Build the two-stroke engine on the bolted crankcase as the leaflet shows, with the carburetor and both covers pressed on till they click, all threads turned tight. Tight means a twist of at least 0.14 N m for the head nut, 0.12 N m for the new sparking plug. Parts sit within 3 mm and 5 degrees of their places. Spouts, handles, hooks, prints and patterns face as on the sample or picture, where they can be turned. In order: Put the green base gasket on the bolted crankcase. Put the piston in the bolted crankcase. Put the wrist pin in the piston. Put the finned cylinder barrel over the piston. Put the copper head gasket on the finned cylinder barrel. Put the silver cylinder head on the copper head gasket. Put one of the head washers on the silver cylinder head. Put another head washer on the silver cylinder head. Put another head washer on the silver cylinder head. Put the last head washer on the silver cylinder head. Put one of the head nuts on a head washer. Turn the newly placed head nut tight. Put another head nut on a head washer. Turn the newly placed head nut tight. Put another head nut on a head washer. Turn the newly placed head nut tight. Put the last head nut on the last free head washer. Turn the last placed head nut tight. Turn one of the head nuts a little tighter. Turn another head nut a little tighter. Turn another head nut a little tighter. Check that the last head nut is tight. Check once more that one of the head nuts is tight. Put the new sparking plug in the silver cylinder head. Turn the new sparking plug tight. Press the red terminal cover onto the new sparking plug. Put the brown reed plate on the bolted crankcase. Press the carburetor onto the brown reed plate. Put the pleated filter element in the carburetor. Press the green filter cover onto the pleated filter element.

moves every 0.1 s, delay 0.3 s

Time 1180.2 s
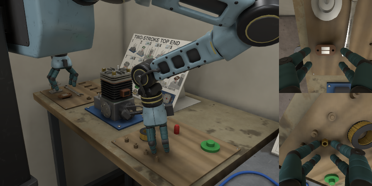C520 R515597409517598500505499600022t519481631i519519631m481519632r481481631e555504367 L415586517500600500576500565064t518540631i519460631m481460631r481540631e354490496

Rt500504500i500495500m500495500r500504500
Rt500504500i500495500m500495500r500505500
Rt500504500i500494500m500495500r500505500
Rt500499500i500499499m500495500r500505500
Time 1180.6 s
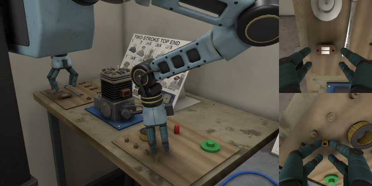C520 R515597409517598500505499600015t519485631i519516631m481513631r481487631e555504367 L415587517500600500576500565064t518540631i519460631m481460631r481540631e354490496

Rt500499500i500499499m500496500r500505500
Rt500503499i500493498m500496498r500503498
Rt500508498i500487496m500491495r500509495
Rt500511496i500481493m500485492r500514492
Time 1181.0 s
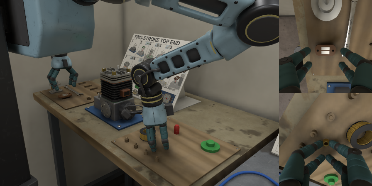C520 R515597409517599500505499600011t519488631i519515632m481507631r481492631e555504367 L415587517500600500576500565064t518540631i519460631m481460631r481540631e354490496

Rt500511495m500486492
Rr500514493
hold
hold
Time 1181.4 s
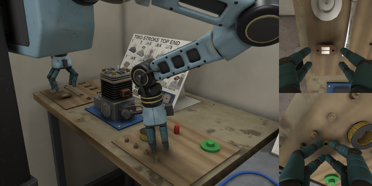C520 R515597409517599500505499600008t519489631i519513631m481505630r481494630e555504367 L415586517500600500576500565064t518540631i519460631m481460631r481540631e354490496

R500499498
R500495499
R499488501
R497480507t500507498i500487495m500491496r500509496
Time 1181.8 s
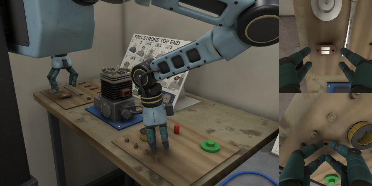C520 R515597409517599500505499600008t519489630i519513631m481505630r481494630e555504367 L415586517500600500576500565064t518540631i519460631m481460631r481540631e354490496

R492472520500499500500t500504499i500492497m500495498r500505498
R486465533500498500500
R482458544500496500500
R479453550500495500500t500506497i500490496m500493496r500507496
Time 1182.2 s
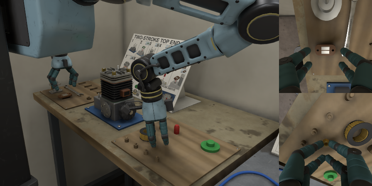C520 R514593410517599500505500600008t519489631i519513631m481505630r481494630e556502367 L415586517500600500576500565064t518540631i519460631m481460631r481540631e354490496

R478450552500495500500t500508497i500488496m500491496r500509496
R478448552500494500500i500487495m500489495r500510495
R479447551500494500500t500509496i500485494m500488494r500512494
R479447551500494500500t500510496i500483493m500487493r500513494
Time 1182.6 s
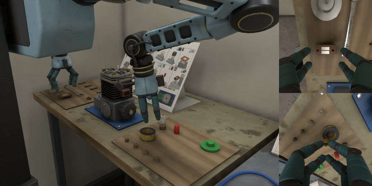C520 R508579426517598500501500600009t519489631i519513631m481505630r481494630e556499379 L415586517500600500576500565064t518540631i519460631m481460631r481540631e354490496

R479448551500494500500i500483492m500486492r500514493
R479449552500493500500t500510496m500486493
R478451554501494501500
R477456555501494501500
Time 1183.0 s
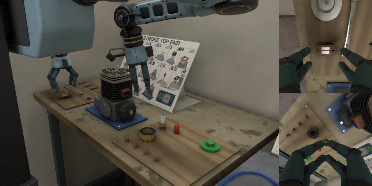C520 R501561444518598501494500600008t519489631i519513631m481505630r481494630e552493396 L415586517500600500576500565064t518540631i519460631m481460631r481540631e354490496

R476467556501495501500
R477479556501495500500
R480498550501496500500
R484513541501497500500
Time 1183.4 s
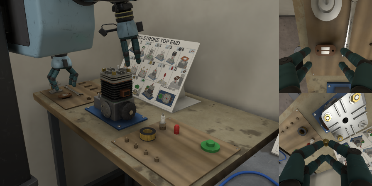C520 R493545463517598502487501599008t519489631i519513631m481505630r481494630e544486411 L415587517500600500576500565064t518540631i519460631m481460631r481540631e354490495

R489521528
R494521518
R498515508502499500500
hold
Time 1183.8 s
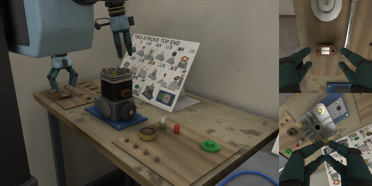C520 R486544480517599502482501598008t519489631i519513631m481505630r481494630e531485423 L415587517500600500576500565064t518540631i519460631m481460631r481540631e354490495

Rt500509496i500485494m500489494r500512494
Rt500506498i500490496m500493497r500507497
R500500499t500505499i500492497m500495498r500505498
hold
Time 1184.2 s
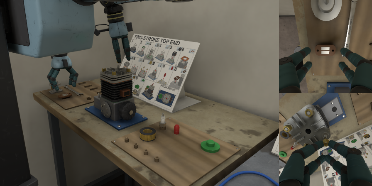C520 R485549483517599503481500598008t519489631i519513631m481505630r481494630e528487426 L415586517500600500576500565064t518540631i519460631m481460631r481540631e354490495

R500500498t500505498
R499501497
R498503497
R498505497501500500500
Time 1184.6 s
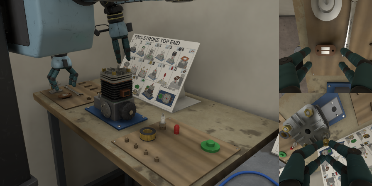C520 R485549484517599503481500598009t519489631i519513631m481506631r481493630e528487426 L415587517500600500576500565064t518540631i519460631m481460631r481540631e354490495

R499506497
R499506498
R500507498
R500507498
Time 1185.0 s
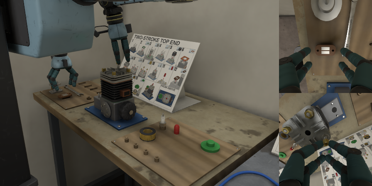C520 R484550483517598504481499598009t519489631i519513631m481506631r481493630e528488426 L415586517500600500576500565064t518540631i519460631m481460631r481540631e354490495

R501506498
R500505498
R500504499
R500503499
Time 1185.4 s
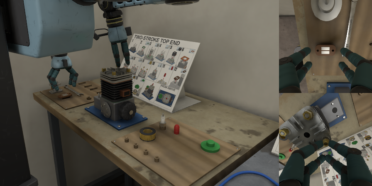C520 R484553483517598504481499598009t519489631i519513631m481506631r481493630e528489426 L415586517500600500576500565064t518540631i519460631m481460631r481540631e354490495

R500499499t500507498i500490497m500493497r500507497
Rt500507497i500490496m500492496r500508496
hold
hold
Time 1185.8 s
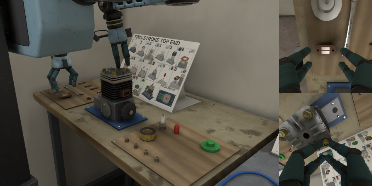C520 R484554483517598504481499598008t519489631i519513631m481506631r481493630e527490426 L415586517500600500576500565064t518540631i519460631m481460631r481540631e354490496

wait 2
R500500497500510500500t500506498i500491497m500493497r500506497
R500500496500521500500t500507498r500507497
R499500494500536500500r500508497
R498500492500548499500t500508497i500489496m500491496r500509496
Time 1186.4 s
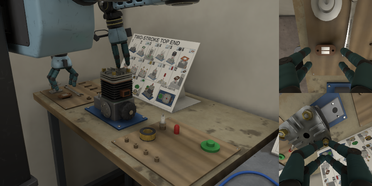C520 R484553483517598504481499598008t519489631i519513631m481505630r481494630e528490426 L415586517500600500576500565064t518540631i519460631m481460631r481540631e354490495

R496500492500560500500t500509496i500487495m500489495r500511495
R495500491500568500500t500511496i500485494m500487494r500513494
R493500492500572500500t500512494i500483492m500485492r500515492
R492500494500573500500t501513494i500481491m500484491r500517491
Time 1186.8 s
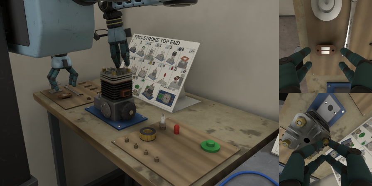C520 R484553481517598498517499599008t518488631i519513631m481505630r481493630e526490427 L415586517500600500576500565064t518540631i519460631m481460631r481540631e354490495

R491500496499573500500t501514493i500479490m500482489r500518490
R491500498500573500500
R491500500500574500500m500482490
R491500503500574500500
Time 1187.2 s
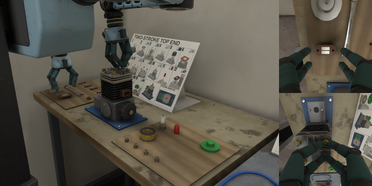C520 R482553479510598486584499555007t518489630i519513631m481505630r481494630e525493427 L415586517500600500576500565064t518540631i519460631m481460631r481540631e354490496

R492500505500574500500
R494500506500574500500
R496500507500574500500e509512491
R498500509500574501500e510511490
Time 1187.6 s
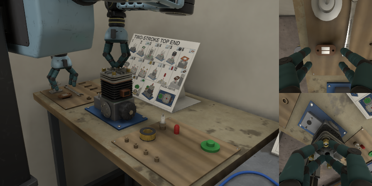C520 R478553478496598483596499471007t519490630i519513631m481504630r481494630e526496426 L415586517500600500576500565064t518540631i519460631m481460631r481540631e354490496

R500500509500574501500
R502500509500574500500
R504500508500573500500
R506500508501573500500
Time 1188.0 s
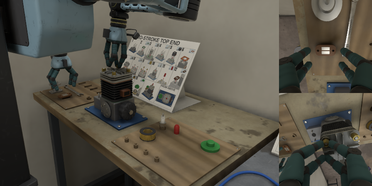C520 R476554481485598492540498408007t519490630i519513631m481504630r481494630e529500423 L415586517500600500576500565064t518540631i519460631m481460631r481540631e354490496

R508500506501574500500
R509500505501574500500
R510500503500574500500
R510500501500573500500
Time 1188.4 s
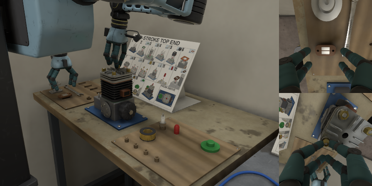C520 R476554485484599506455498411007t519490630i519513631m481504630r481494630e532501420 L415587517500600500576500565064t518540631i519460631m481460631r481540631e354490496

R510500499500569500500
R509500497501562500500
R507500496501551500500
R505500496500539500500
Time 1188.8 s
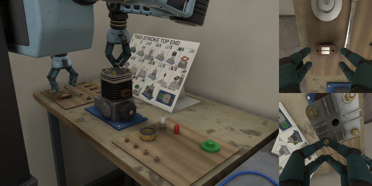C520 R479554487495599516403499477007t519490630i519513631m481504630r481494630e532502420 L415587517500600500576500565064t518540631i519460631m481460631r481540631e354490496

R503500497500524500500
hold
Rt500510496i500481491m500485492r500515492
Rt500506498i500487495m500491496r500509496
